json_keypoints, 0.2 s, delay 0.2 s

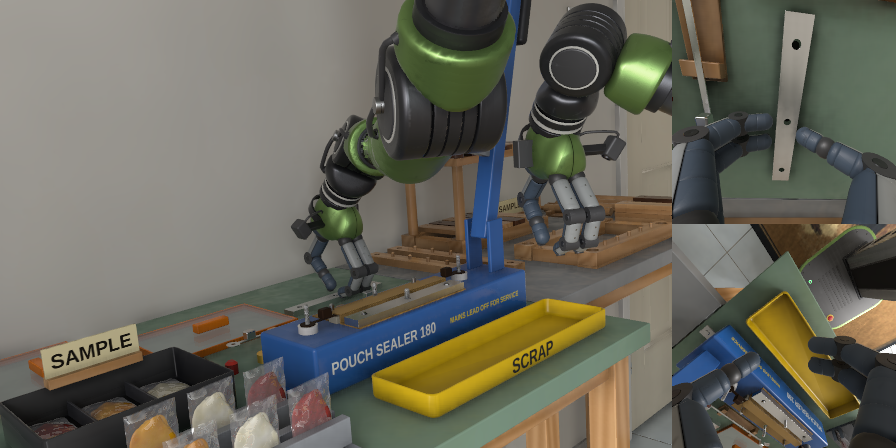R 333 -146 102, 0 0 -100, -87 49 0, 47, tips 0 -32 129, 12 31 131, -12 31 130. L 674 -96 10, 4 0 -100, 100 1 4, 23, tips 0 20 129, 12 -19 131, -12 -19 131. Base. Camera -113 570 292, 75 -64 -17, -66 -75 -9
{"right": {"points": [333.5, -146.0, 222.2, 362.4, -162.6, 102.2, 304.5, -129.7, 102.2], "thumb": [0.0, -32.4, 129.5], "index": [11.5, 31.3, 130.7], "middle": [-11.5, 31.2, 130.4]}, "left": {"points": [669.3, -96.5, 130.2, 695.4, -95.8, 11.2, 652.9, -96.1, 9.5], "thumb": [0.0, 20.4, 129.0], "index": [11.5, -19.3, 131.1], "middle": [-11.5, -19.2, 131.0]}, "base": [0.0, 0.0, 0.000]}

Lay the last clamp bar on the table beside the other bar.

{"right": {"points": [333.2, -145.9, 222.2, 362.3, -162.5, 102.2, 304.3, -129.5, 102.1], "thumb": [0.0, -32.5, 129.4], "index": [11.5, 31.4, 130.6], "middle": [-11.5, 31.7, 130.3]}, "left": {"points": [654.7, -90.1, 213.2, 680.9, -89.5, 94.1, 638.3, -89.7, 92.4], "thumb": [0.0, 20.6, 128.9], "index": [11.5, -18.8, 131.0], "middle": [-11.5, -18.8, 130.9]}, "base": [0.2, 0.2, 0.000]}
